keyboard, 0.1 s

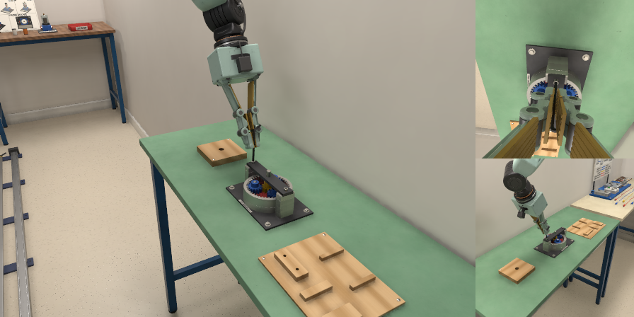R 36 436 915, 21 88 -43, 90 0 44, 4. Base. Camera 575, 0 47 88, 100 0 0

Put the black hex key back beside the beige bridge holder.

> r3 x4
